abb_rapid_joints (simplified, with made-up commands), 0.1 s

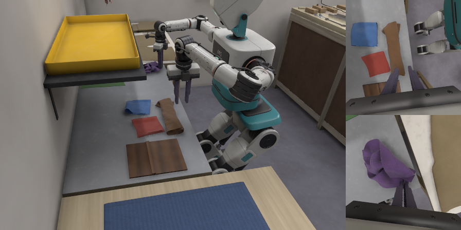R joints 81 91 -78 111 -89 93 -129, 353 -470 14, 0 0 -100, -52 -86 0, 6. L joints 113 50 -90 114 113 -96 -24, 382 184 141, 0 -7 -100, -100 2 0, 33. Torso joints 210. Base. Camera 657 1172 756, -19 -80 -56, -97 22 1
T_ROB_R: MoveAbsJ [80.9,91.2,-77.7,110.9,-88.8,92.9,-129.1], v10, fine, tool0;
T_ROB_R: g_MoveTo 5.5;
T_ROB_L: MoveAbsJ [113.4,49.7,-89.9,114.2,113.2,-96.2,-24.4], v10, fine, tool0;
T_ROB_L: g_MoveTo 33.4;
Set_torso [209.9];
Set_base [0.0,0.0,0.0];

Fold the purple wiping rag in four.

T_ROB_R: MoveAbsJ [80.8,91.3,-77.7,110.9,-88.8,92.8,-129.2], v10, fine, tool0;
T_ROB_R: g_MoveTo 0.0;
